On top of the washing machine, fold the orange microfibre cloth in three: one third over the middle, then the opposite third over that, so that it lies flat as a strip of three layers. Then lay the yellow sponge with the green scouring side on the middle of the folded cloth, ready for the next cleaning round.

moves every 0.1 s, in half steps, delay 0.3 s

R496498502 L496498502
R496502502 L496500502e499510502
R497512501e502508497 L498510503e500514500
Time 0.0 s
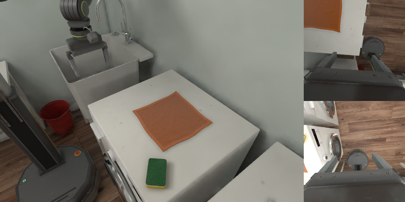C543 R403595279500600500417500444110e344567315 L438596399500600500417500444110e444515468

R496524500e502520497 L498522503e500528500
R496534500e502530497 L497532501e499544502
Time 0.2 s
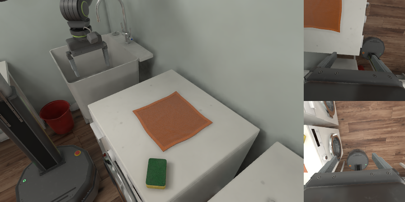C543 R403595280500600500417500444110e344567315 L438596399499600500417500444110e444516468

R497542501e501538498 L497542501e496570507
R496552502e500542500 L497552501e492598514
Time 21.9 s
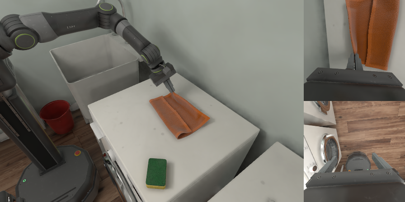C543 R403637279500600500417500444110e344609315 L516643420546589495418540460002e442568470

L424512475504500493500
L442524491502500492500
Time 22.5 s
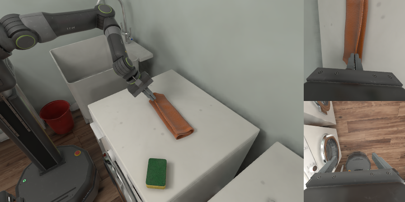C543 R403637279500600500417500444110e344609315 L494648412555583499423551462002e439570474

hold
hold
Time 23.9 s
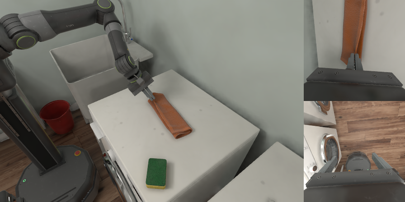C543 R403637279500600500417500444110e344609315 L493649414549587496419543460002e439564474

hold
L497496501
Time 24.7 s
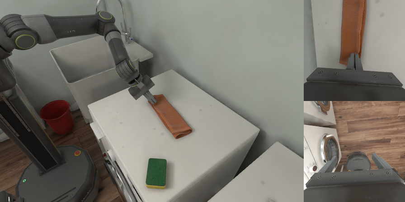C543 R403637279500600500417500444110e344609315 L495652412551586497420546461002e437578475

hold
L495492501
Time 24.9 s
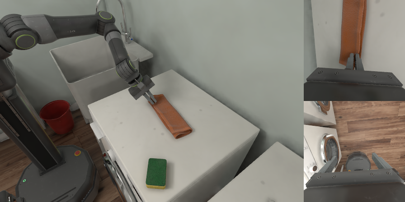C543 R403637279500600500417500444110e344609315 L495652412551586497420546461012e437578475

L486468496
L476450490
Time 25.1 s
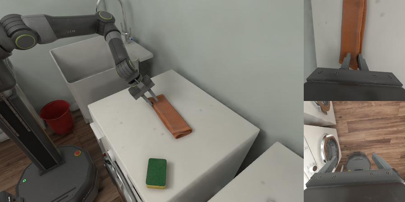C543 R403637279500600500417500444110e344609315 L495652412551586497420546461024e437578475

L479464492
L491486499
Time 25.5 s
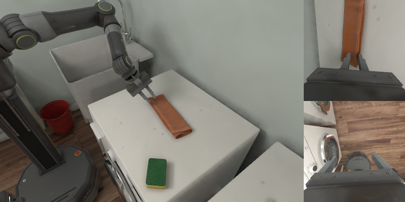C543 R403637280500600500417500444110e344609315 L492646410551586497420546461024e440567474

L496496502
hold
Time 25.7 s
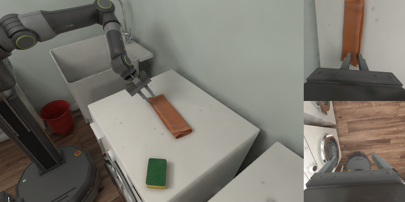C543 R403637279500600500417500444110e344609315 L492645410551586497420546461024e440564473

R496496500
R497488501e502486497 L496498502e490536508
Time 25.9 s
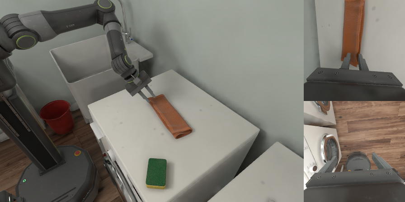C543 R403637280500600500417500444110e344609315 L492645410551586497420546461024e440564473

R497478501e501474498 Le484548511
R496472502e501468498 L498498503e482548510
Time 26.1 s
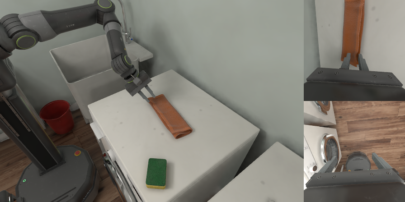C543 R403637280500600500417500444110e344609315 L492645410551586497420546461024e440564473

R496470502e501468498 Le482544506
R497468501e502466497 Le483538501
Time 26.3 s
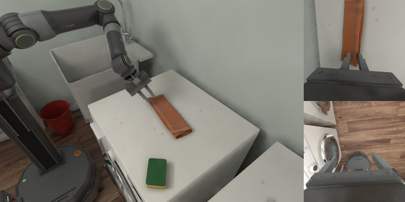C543 R403635279500600500417500444110e344608315 L492645410551586497420546461024e440566473

R497472501e502468497 L497496501e484530500
R496480500e502476497 Le489522498
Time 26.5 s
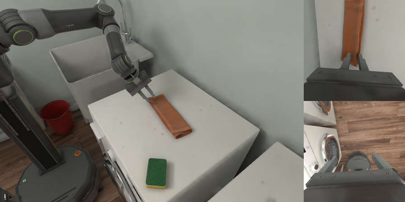C543 R403632280500600500417500444110e344605315 L492645410551586497420546461024e438569475

hold
R497496501
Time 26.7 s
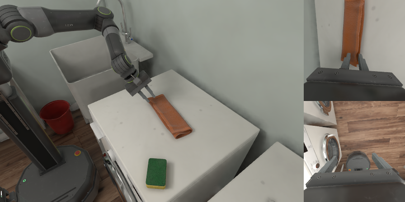C543 R403629280500600500417500444110e344601315 L492645410551586497420546461024e436573475

hold
hold
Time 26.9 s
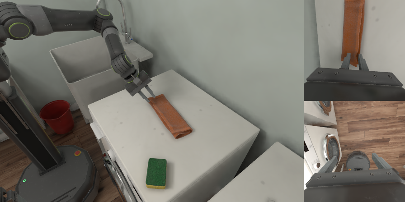C543 R403627279500600500417500444110e344599315 L492645410551586497420546461024e435574475

hold
L498496480502504504540
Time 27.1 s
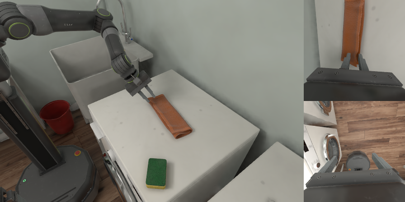C543 R403627279500600500417500444110e344599315 L492645410551586497420546461024e435574475

L499496455505508508540
L500496430504512512540
L501496414504514516540
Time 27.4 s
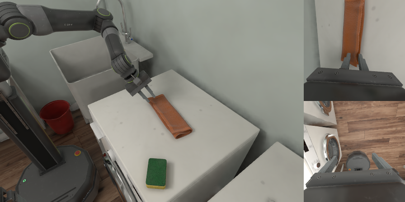C543 R403627279500600500417500444110e344599315 L492645410551586497420546461024e435574475

L501494405506516518540
L501494402506518518540
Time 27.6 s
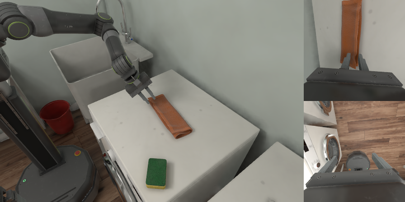C543 R403627280500600500417500444110e344599315 L492645405548587497418544464024e435580472

L501494402506518518540
L501494405506516518528
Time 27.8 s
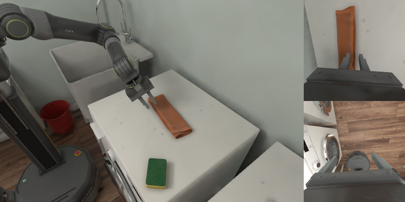C543 R403627279500600500417500444110e344599315 L493645396542590496413539469035e437590464

L500494404506516518500
L500494404506518518500
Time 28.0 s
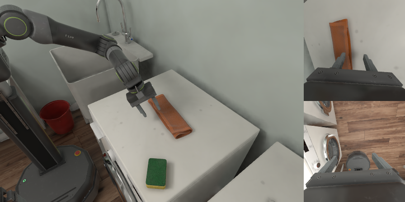C543 R403627279500600500417500444110e344599315 L493644385536593495409534476064e439599452

L501492405504518516500
L501492405504516516500
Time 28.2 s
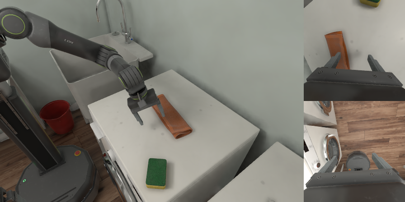C543 R403627279500600500417500444110e344599315 L493644374528596495405527483092e440605439

L501494405506516518500
L501494405506516518500
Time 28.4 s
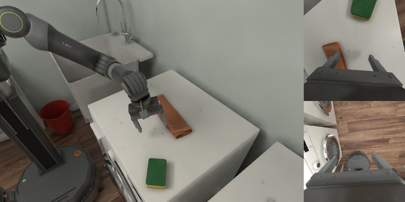C543 R403627279500600500417500444110e344599315 L494644363521598496403521491092e442608424

L500494407505516515500
L501496414504514512500
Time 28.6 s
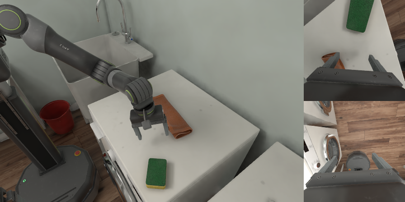C543 R403627279500600500417500444110e344599315 L494643352514599496401514497092e443607411

L501504433503508507500
L501512456
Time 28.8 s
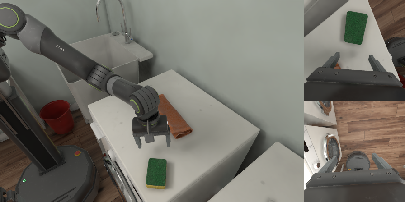C543 R403627279500600500417500444110e344599315 L495643341506600498400506504092e443604396

L500510481498500499500
hold
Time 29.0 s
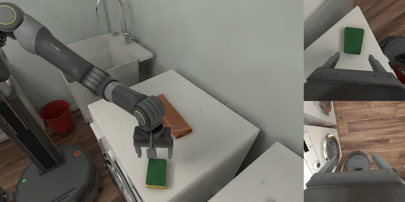C543 R403627279500600500417500444110e344599315 L495643331501600500400501510092e443598384

hold
hold
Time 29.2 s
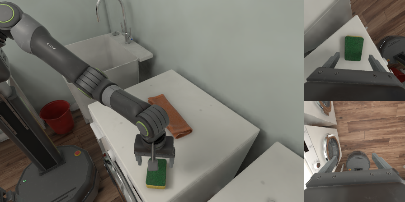C543 R403627279500600500417500444110e344599315 L496645325500600501401500511092e443594377

hold
hold
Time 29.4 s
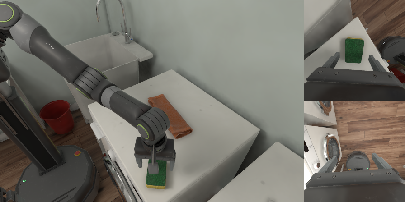C543 R403627279500600500417500444110e344599315 L496645325500600500401500511092e442593376

L495498501
L493498503
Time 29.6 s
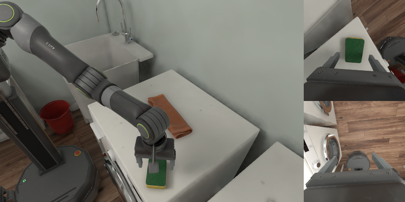C543 R403627280500600500417500444110e344599315 L496645325500600500401500511092e442593376

L493496503
hold
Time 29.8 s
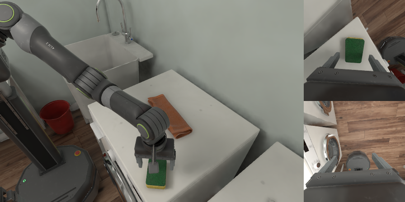C543 R403627279500600500417500444110e344599315 L496645325500600500401500511092e442593376

hold
hold
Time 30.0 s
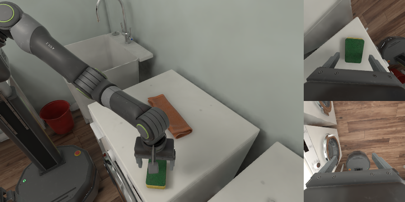C543 R403627279500600500417500444110e344599315 L496645325500600500401500511092e442594377

L497518501
L498540499
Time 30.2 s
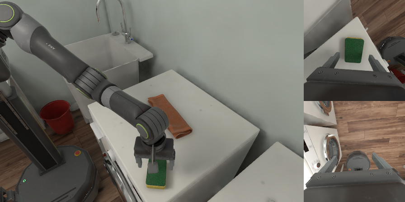C543 R403627279500600500417500444110e344599315 L495645325500600500401500511092e442594377

L498546499
L497538501
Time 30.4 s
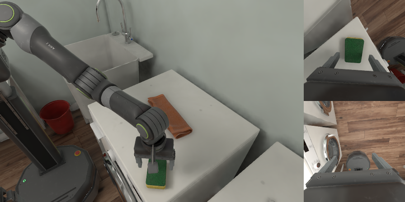C543 R403627279500600500417500444110e344599315 L496646325500600500401500511092e442594377

L495522501
hold
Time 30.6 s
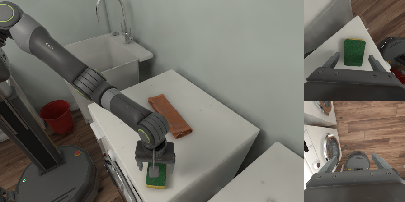C543 R403627279500600500417500444110e344599315 L496651325500600500401500511092e442594375

hold
L495494504500500500460
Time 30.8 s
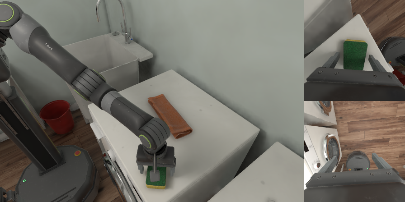C543 R403627279500600500417500444110e344599315 L496656325500600500401500511092e441593374

L495496504500500500460
L496496502500500500460
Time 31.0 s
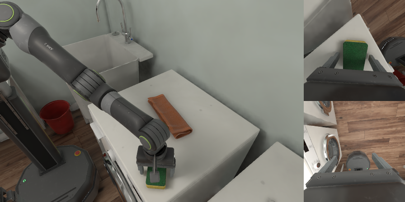C543 R403627279500600500417500444110e344599315 L496656324500600500401500511092e441593374

hold
L493496503500500500460
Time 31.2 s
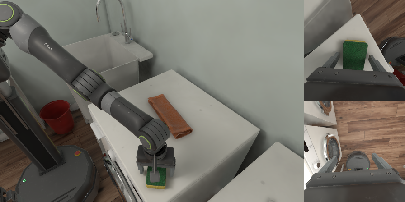C543 R403627279500600500417500444110e344599315 L496656325500600500401500511092e441593374

L493496503500500500473
L493496503
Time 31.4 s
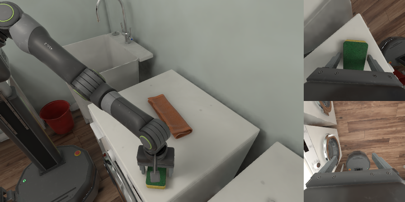C543 R403627279500600500417500444110e344599315 L496656324500600500401500511075e441593374

hold
hold
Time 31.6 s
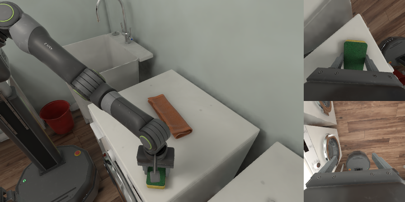C543 R403627279500600500417500444110e344599315 L496656325500600500401500511059e441593374

hold
hold
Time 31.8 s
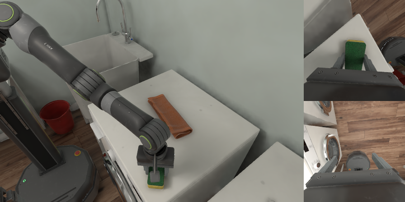C543 R403627279500600500417500444110e344599315 L496656325500600500401500511051e441593373

hold
hold
